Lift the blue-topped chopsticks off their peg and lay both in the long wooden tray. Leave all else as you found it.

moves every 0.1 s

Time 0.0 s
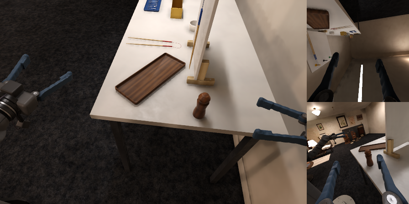C551 R578608324411515544545510588124e633597212 L420593360523507597407472524124e409625222

L500500500500500500492
L507498503498501500500
L518495509495504500478
L534491517490508500500
L547487523486511501464
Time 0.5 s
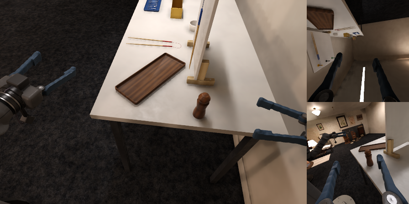C551 R578608324411515544545510588124e633597212 L427592364528514595408474531091e407626228

L556484528483513502500
L562482530481513503486
L564482531481514503500
L565483530481515504490
L564485530483516505500
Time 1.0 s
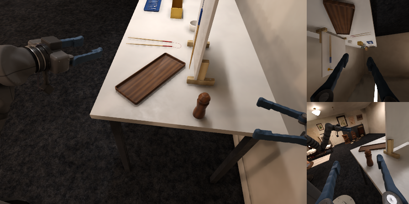C551 R578608324411515544545510588124e632597212 L451585375543536583417481552063e390616267

L565486530484518505493
L565487531486520505500e504450587
L565488531488521504496e519457580
L566489531490523504500e533465573
L568491531491524503500e544470567
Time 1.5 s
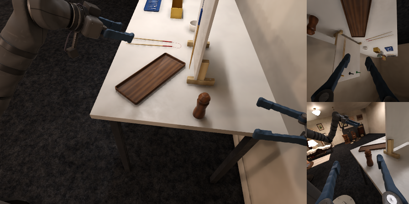C551 R578608324411515544545510589124e632597212 L481580390561556556438489578052e392595305

L569492531493526502500e552473562
L570493531494527502496e559473557
L570493530495528501500e565470552
L571494530495528501500e571464549
L569495529496528501500
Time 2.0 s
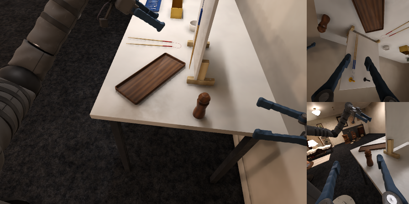C551 R578608324411515544545510588124e632597212 L509577403574563523473496596048e416582329

L566495528497526502500
L559495525498523502500
L549496520498519502497
L536497514499514501497
L523498508500508501497
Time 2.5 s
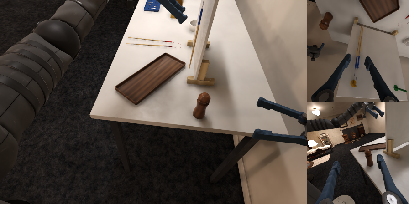C551 R578608324411515544545510588124e632597212 L530576412575566498502501600048e446560341

L513499504501504500497
hold
hold
hold
hold
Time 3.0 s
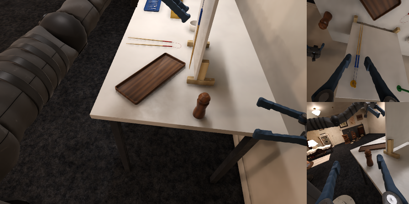C551 R578608324411515544545510588124e633597212 L532576413575566497504500600045e451556341

hold
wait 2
L508508500500500502493
L516516500500500503488
L523523500500500504500
L524525501500500504487
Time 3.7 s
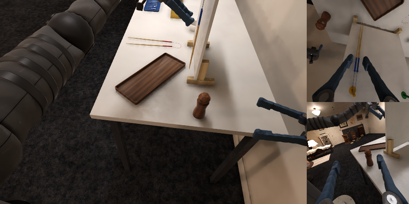C551 R578608324411515544545510588124e633597212 L537581413573568496505500600032e455556341

L523524500
L522522500
L519519500
L516516500
L511510500
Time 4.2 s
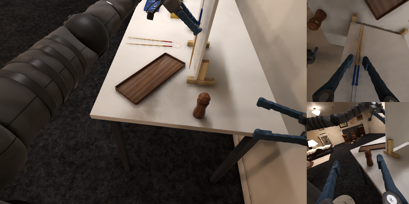C551 R578608324411515544545510588124e632597212 L546589412572569496505500600032e464555340

hold
hold
L500500500500500500468
hold
hold
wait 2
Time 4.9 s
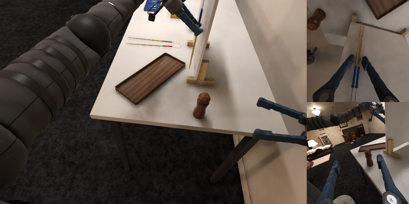C551 R578608324411515544545510588124e633597212 L546590412572569496505500600016e465556339

hold
hold
hold
hold
hold
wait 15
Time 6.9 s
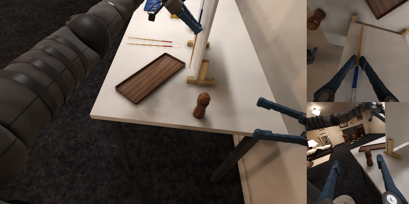C551 R578608324411515544545510588124e633597212 L546590412572569496505500600010e465555339

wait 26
L498496500
L496492501
L494489501
L494489501
L495492500
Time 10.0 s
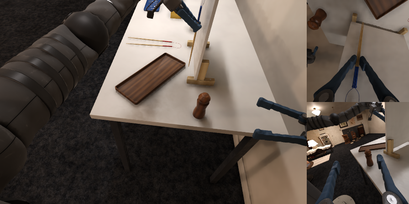C551 R578608324411515544545510588124e633597212 L545587413572569496505500600010e464554340

hold
L499499500
hold
hold
hold
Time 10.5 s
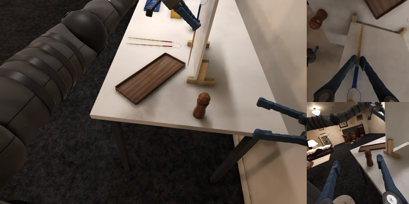C551 R578608324411515544545510588124e633597212 L544586413572569496505500600010e463554340

hold
hold
hold
hold
hold
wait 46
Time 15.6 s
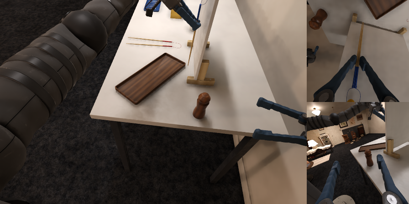C551 R578608324411515544545510588124e633597212 L544586413572569496505500600010e463554340

L488497502502501500500
L474495503504502500500
L458494505508504500500
L452496503513508501500e455519501
L455500501519512501500
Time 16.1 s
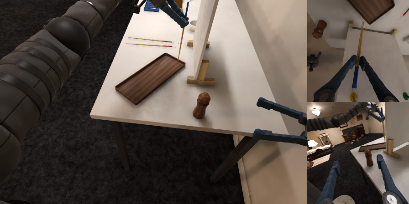C551 R578608324411515544545510588124e633597212 L531584414571570500510489599010e452558341

L463504498524515502500
L471507496527517503500
L478509495528518504500
L482510494528518505500
L484511494528518506500
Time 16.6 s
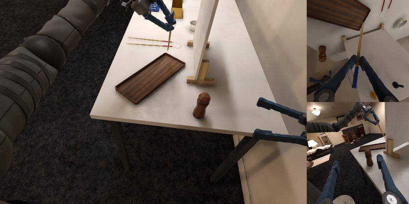C551 R578608324411515544545510588124e633597212 L520588413569571512535453581010e435568338

L485511493528519507500
L486512493528519508500
L486514493527519509500
L486515494527519510500e476512490
L485517494526519511500e477511489
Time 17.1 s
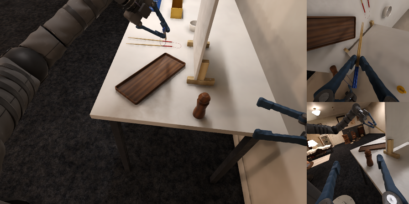C551 R578608324411515544545510588124e632597212 L513593410565573523560433544010e423573334

L485518493526519511500
L484519493525519512500
L484521492525519513500
L484523492524519515500
L484525492524519515500
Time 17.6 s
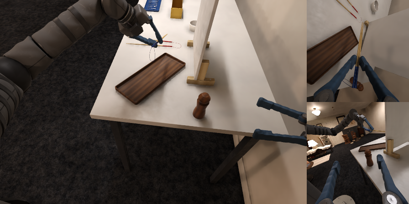C551 R578608324411515544545510588124e632597212 L507602407559574533578438499010e412577329

L484527492523520516500
L483529492522520516500
L483530491521520517500
L482531492521520518500
L483534491521520519500e480492491
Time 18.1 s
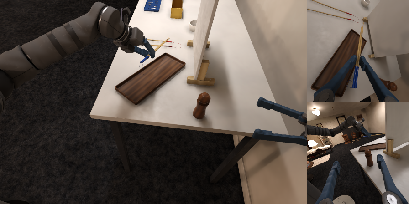C551 R578608324411515544545510588124e632597212 L499614404551575541584466458010e403577324

L484537492520520519500e481486493
L485542492517518518500e484485496
L487546494514516516500e490488498
L491546496510512512500e496491501
L496540498507508508500e501493503
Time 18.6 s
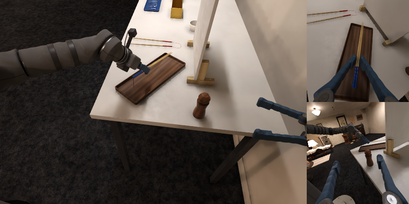C551 R578608324411515544545510588124e633597212 L494633401544576547575497434010e397573323

L498527499e502494504
L499515500e502495503
hold
L500502500
hold
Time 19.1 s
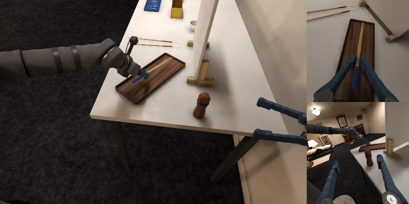C551 R578608324411515544545510588124e633597212 L494638401544576548574500433010e398571324

hold
hold
hold
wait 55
L500508500
L500515500
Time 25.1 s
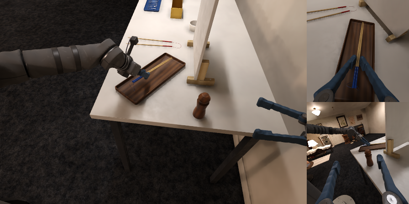C551 R578608324411515544545510588124e633597212 L494638401544576548574500433010e398571324

L500521499
L500520499500500500517
L500514499
L500507500
hold
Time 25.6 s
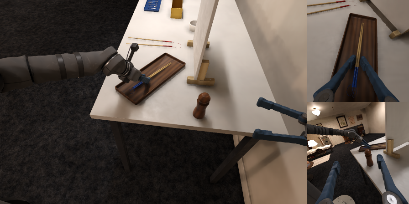C551 R578608324411515544545510588124e633597212 L494645401544576548574500433015e399574323

hold
hold
hold
hold
hold
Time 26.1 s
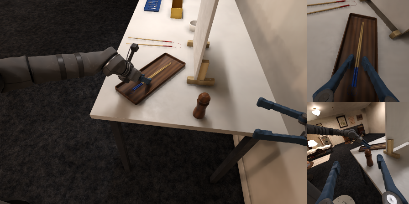C551 R578608324411515544545510588124e633597212 L494645401544576548574500433027e399574323

hold
hold
hold
hold
hold
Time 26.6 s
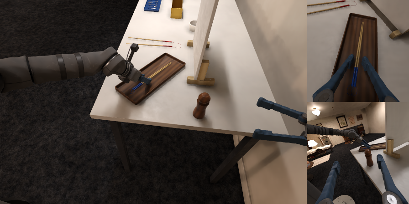C551 R578608324411515544545510588124e633597212 L494645401544576548574500433027e399574323

L499498500500500500504
L498488499500498499500
L497476497498496498519
L494462493496493496500
L490452488493489493517
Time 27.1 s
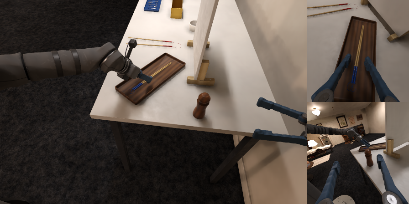C551 R578608324411515544545510588124e632597212 L493639400543576548577497436046e397571323

L487447485492487492500
L486448484492486491509
L489456487493488493500
L491467490494491495500
L495480494496495497500
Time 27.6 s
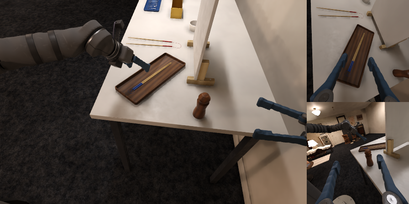C551 R578608324411515544545510588124e632597212 L488619394543576548586482452071e389563319

hold
hold
hold
hold
hold
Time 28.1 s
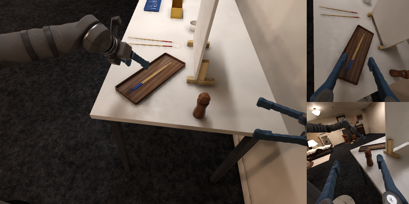C551 R578608324411515544545510588124e632597212 L487617393543577548586480454071e388562319

hold
hold
hold
hold
hold
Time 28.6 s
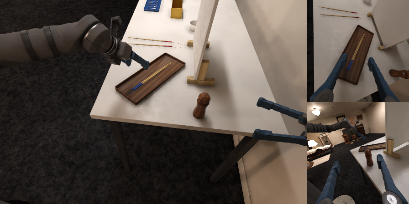C551 R578608324411515544545510588124e633597212 L487617393543577548586480454071e388562319

done
